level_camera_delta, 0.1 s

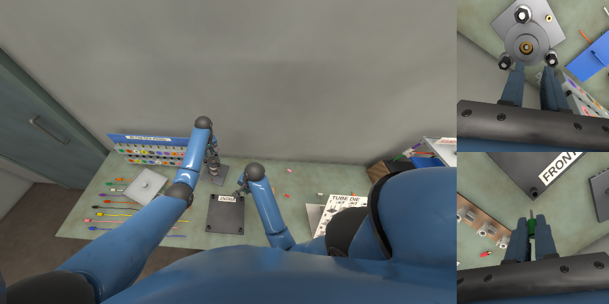R 89 726 295, -4 100 9, -81 -8 59, 13. L -109 692 494, 0 100 0, -90 1 -44, 26. Base. Camera 901, 0 81 59, 100 0 0

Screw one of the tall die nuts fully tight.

R500500500500500500487 L494503495500451500500
